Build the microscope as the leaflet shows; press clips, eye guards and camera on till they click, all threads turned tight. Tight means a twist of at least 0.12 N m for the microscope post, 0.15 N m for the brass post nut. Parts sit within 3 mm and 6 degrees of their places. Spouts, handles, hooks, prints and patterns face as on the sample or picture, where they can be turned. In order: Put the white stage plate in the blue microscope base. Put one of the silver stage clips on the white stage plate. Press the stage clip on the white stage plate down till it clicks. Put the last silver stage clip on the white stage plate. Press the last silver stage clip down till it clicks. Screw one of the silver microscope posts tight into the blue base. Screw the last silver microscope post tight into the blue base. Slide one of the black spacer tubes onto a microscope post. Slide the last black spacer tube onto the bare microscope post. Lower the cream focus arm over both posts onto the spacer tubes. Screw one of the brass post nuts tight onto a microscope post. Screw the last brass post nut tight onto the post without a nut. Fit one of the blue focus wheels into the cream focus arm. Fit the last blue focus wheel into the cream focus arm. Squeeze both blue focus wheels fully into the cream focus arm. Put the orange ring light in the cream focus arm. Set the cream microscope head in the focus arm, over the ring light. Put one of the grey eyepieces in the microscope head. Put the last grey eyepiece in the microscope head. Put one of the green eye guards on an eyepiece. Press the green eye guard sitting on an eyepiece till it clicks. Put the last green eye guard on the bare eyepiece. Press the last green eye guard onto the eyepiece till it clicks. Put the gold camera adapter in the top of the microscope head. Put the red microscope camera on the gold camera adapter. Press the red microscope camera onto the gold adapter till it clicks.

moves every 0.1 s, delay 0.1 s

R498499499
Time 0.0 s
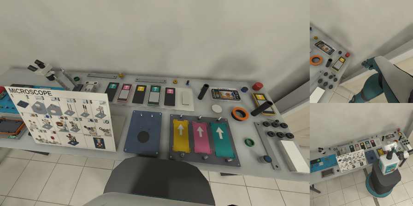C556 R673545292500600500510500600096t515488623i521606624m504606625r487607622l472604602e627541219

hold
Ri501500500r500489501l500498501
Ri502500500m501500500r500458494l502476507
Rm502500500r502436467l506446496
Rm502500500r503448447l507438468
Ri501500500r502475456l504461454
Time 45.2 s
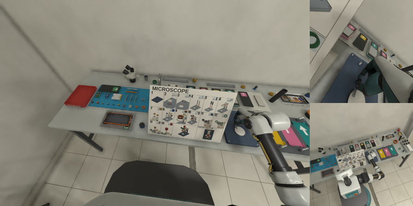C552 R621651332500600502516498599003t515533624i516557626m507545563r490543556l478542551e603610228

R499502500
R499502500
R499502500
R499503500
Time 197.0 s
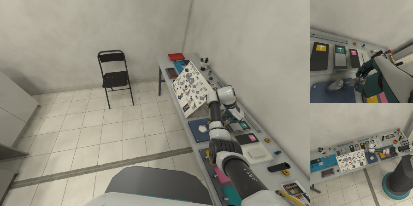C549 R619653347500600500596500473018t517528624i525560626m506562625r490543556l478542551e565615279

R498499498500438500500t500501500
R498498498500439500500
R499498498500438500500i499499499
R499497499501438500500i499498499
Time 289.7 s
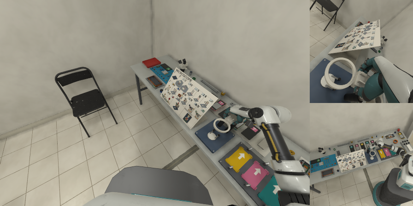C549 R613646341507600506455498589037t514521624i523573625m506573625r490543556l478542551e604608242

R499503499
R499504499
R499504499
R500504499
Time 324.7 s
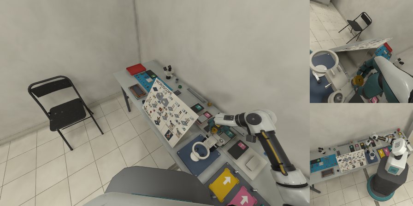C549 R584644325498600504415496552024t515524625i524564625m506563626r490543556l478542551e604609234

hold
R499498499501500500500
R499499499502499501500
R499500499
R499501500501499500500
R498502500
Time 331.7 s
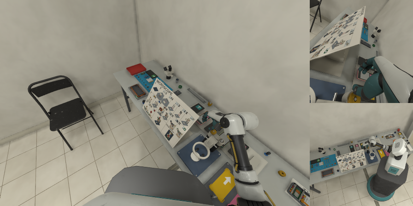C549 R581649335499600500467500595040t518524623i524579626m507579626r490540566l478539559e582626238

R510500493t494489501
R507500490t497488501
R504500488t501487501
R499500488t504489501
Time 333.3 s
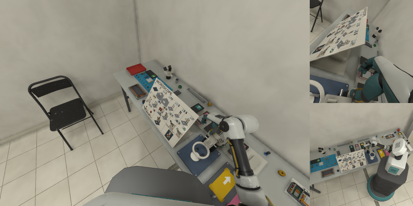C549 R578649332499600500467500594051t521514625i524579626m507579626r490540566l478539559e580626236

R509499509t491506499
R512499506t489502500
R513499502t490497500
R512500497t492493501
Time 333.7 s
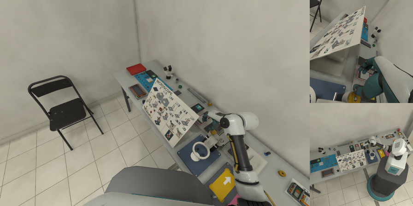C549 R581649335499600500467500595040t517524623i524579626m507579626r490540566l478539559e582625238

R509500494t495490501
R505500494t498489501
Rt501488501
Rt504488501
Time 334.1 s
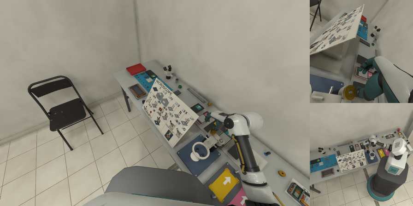C549 R584649334500600500467500594043t508521624i524579626m507579626r490540566l478539559e586623236

Rt506490500
Rt507493500
Rt509495500
Rt509498501
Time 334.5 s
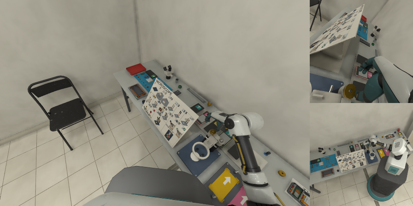C549 R585649334500600500467500594054t509511624i524579626m507579626r490540566l478539559e586623236

Rt510499501
R497499497t511500501
R498499494t512501501
R499499490t513502501
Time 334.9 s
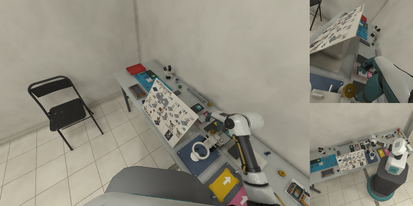C549 R585649334500600500466500594054t510511624i524579626m507579626r490540566l478539559e586623235

R497499488t513502500
R494499487t514502500
R491499489t513504500
R489498493t511507500
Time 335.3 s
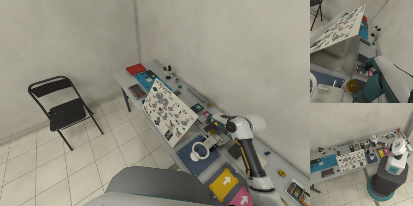C549 R584649330500600500466500594057t517508624i524579626m507579626r490540566l478539559e589622231

R488499497t506509500
R488499501t502509500
R489499504t499508500
R491499507t497506499
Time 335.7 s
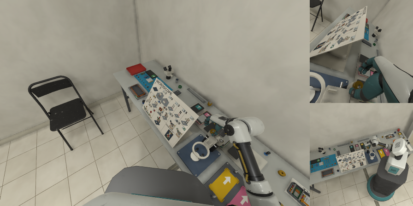C549 R581649329500600500467500594051t525514625i524579626m507579626r490540566l478539559e585624231

R493499509t496504499
R495499509t494502499
R498498511t492502500
R502499511t491502500
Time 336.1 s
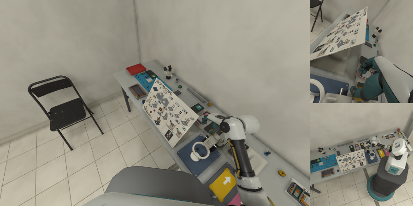C549 R579649331499600500467500594048t523516624i524579626m507579626r490540566l478539559e581626234

R506499510t490501500
R510499507t489499500
R512499504t488496500
R513499500t489493500
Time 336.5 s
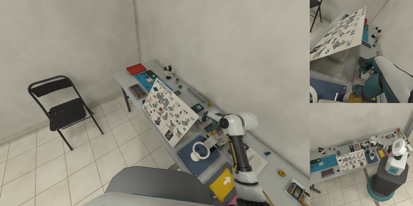C549 R580649335499600500467499595042t519522624i524579626m507579626r490540566l478539559e581626238

R511500495t492490500
R509500492t496488501
R505500490t500489501
R502499489t503490501
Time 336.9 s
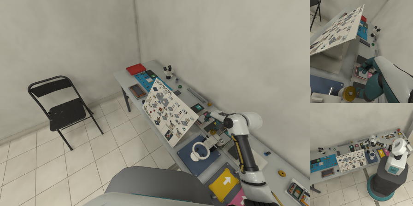C549 R584649334500600500467500594049t507516624i524579626m507579626r490540566l478539559e587623235

R498499488t505494501
R496498489t507497500
R493499491t507500500
R491498494t506503500
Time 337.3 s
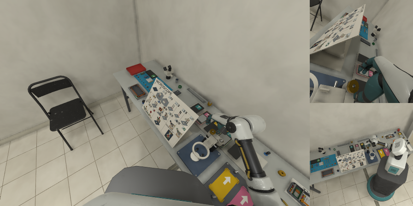C549 R585649330500600500467500594056t510508624i524579626m507579626r490540566l478539559e589622232

R489499496t506505500
R488498500t504506500
R488499504t504508500
R490499507t501508500
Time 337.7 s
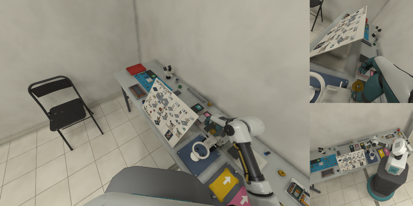C549 R581649329500600500467500594056t516508624i524579626m507579626r490540566l478539559e586623230

R492499510t501509500
R495499511t499510500
R499498513t497511500
R503498512t495510500
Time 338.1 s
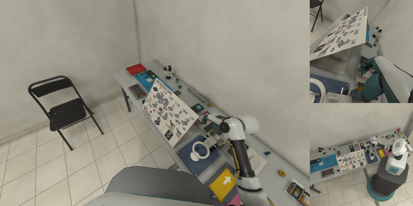C549 R578649332499600500467500594053t521512625i524579626m507579626r490540566l478539559e580626236

R507499511t493508499
R510499509t490505499
R512499505t488502499
R513499501t488497500
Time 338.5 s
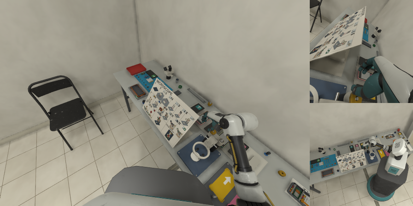C549 R581649335499600500467499595040t519524624i524579626m507579626r490540566l478539559e582625238

R511500497t492493500
R509500492t496490501
R504499484t499489501
R501499479500498499500t502489501
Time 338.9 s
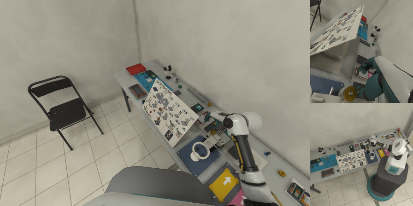C549 R584649334500600500467500594042t508522623i524579626m507579626r490540566l478539559e587623234

R499499482500491500500t505490501
R498499489500484500500t509491501
R499498496500479500500t508496501
R499499498500479500500t504501500
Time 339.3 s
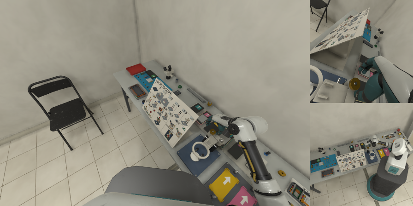C549 R584649329500600500454500589054t513510624i524579626m507579626r490540566l478539559e594618231

R499499498500479500500t501504500
R499499497500479500500
R499498497500479500500t500503500
R499498497500479500500
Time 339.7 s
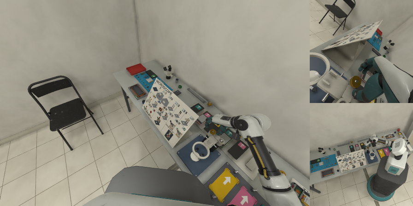C549 R584649327500600500431500573051t515513624i524579626m507579626r490540566l478539559e598615234

R499498498500479500500
R499499498500479500500
R499499497500479500500
R499498497500479500500
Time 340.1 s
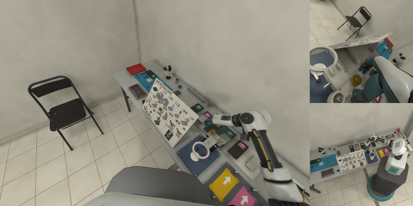C549 R584649326500600501414500551051t515514624i524579626m507579626r490540566l478539559e598614240

R499498497500479500500
R499499497499479500500
R499499497499479500500
R499498497500480500500
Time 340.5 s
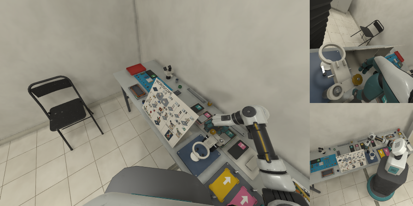C549 R584649325500600500403499525050t515514624i524579626m507579626r490540566l478539559e596615247

R499498497500482499500
R499499497500485499500
hold
R499498499500497500500
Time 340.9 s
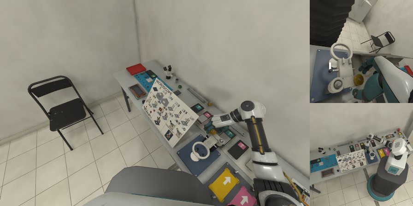C549 R585649324500600501400500502050t515514624i524579626m507579626r490540566l478539559e593615251

R499498500
hold
Rt500502500i500497500m500497500
Rt500505500i500495500m500494500
Ri500495500
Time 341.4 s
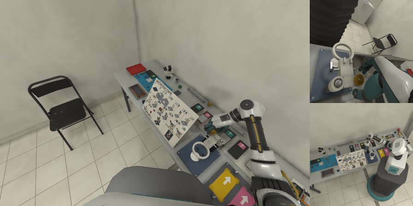C549 R585649324500600500400500501048t515515624i524578626m507578626r490540566l478539559e593615252

Rt500505500i500494500m500494500
Rt500504500i500494500m500494500
Rt500504500i500494500m500494500
Rt500504500i500493500m500494500
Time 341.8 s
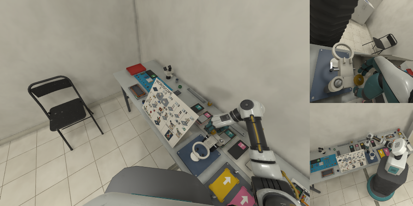C549 R585649324500600500400500501035t515520624i524571626m507570626r490540566l478539559e593615252

Rt500504500i500494500m500494500
Rt500504500m500499500
Rt500505500i500499499m500500499
Rt500502500i500496499m500497499
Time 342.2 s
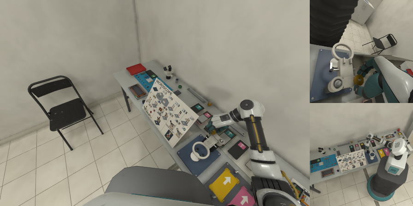C549 R584649324500600500400500501028t515524625i524566626m507567626r490540566l478539559e593615252

Rt501512497i499491498m499491497r500500498l501500499
Rt502521493i498485496m499486495r500500497l501500497
Rt502526491i497483495m499484494
Rr500500497l501500497
Rr500500497l501500498
Rt502526491i498484495l501500498
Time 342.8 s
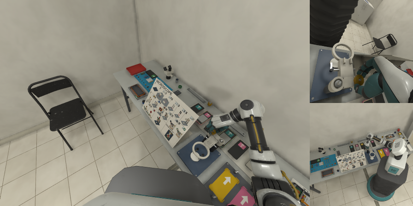C549 R584649324500600500400500501024t516526624i524565626m506565626r490540563l479539556e593615252

Rr500500497l500500498
hold
Rm500485494r500501497l500500498
R500498500500502500500
R500499500500509500500
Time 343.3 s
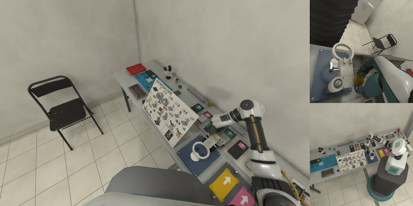C549 R584649324500600500400500501023t516527624i525564626m506565626r490540559l479539554e593615252

R500499499500517499500t501526491r500501498l500501499
R500499499500521499500
R500499499500522500500
R500499500500522500500t504525491m499484493r499501499l500501499
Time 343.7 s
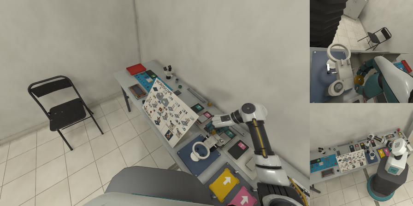C549 R585649324500600500402500519023t514527624i525564626m507566626r490541557l479540552e596615246

R500499500500522500500
R500499500500522499500
R500499500500522499500
R500499500500522500500
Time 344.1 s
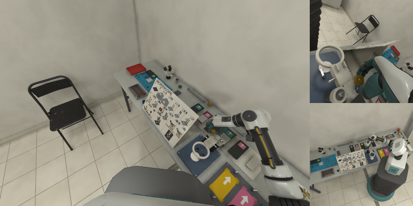C549 R584649324500600500412500548023t513526624i525564626m507566626r490542556l478541551e600613236

R501499499500522500500t506526492r500501499l500501500
R501499499500523500500
R500499499500523499500
R500499499500522499500
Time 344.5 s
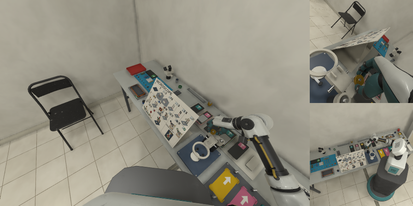C549 R585649324499600500430499571023t514527624i525564626m507566626r490543556l478542551e601612229

R500499499500522499500
R500499499499523500500
R500499499499523500500
R500499499500522500500
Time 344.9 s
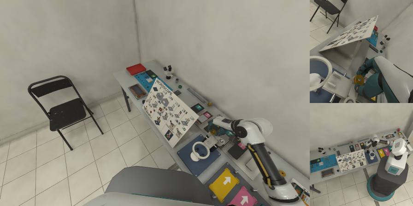C549 R584649324500600500453500588023t514527624i525564626m507566626r490543556l478542551e598616225

R500499499500521499500
R500499499500516499500t507526491m498483493
R500499499499512499500
R501499499499509500500
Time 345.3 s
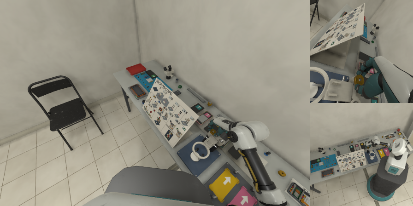C549 R585649324500600500475500597023t514527624i525564626m507566626r490543556l478542551e591620224

R501499499500508500500
R500499499500508499500
R500499499500508499500i496484494
R500499499499508500500
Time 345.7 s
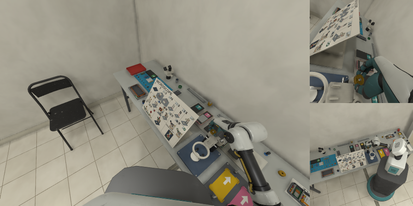C549 R585649324500600501483499599023t515527624i525564626m506566626r490543556l478542551e589622223

R500499499499508500500
R500499499500508500500
R500499499500508499500
R500499498500508499500
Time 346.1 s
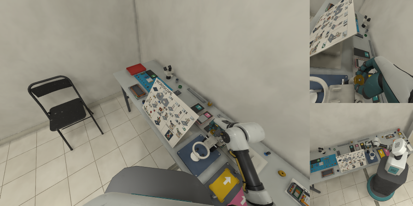C549 R585649324499600500494499600022t515527624i525564626m506566626r490543556l478542551e584624224

R500499499499510499500
R500499499499514500500
R500499499499517500500t508525491
R500499498500516500500
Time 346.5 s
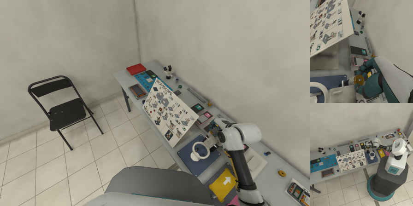C549 R585649324500600500508500600022t514527624i525563626m506566626r490543556l478542551e577628225

R499499500500500500500
hold
hold
hold
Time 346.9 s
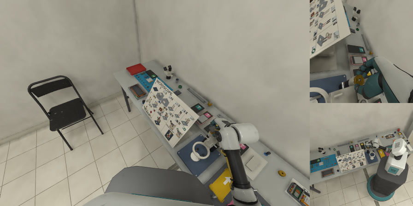C549 R585649324499600500510500599022t516527624i525563626m506565626r490543556l478542551e577628225

hold
Rm500486494
Rt503512497i498493498m500493498
Rt500499500i500501500m499500500
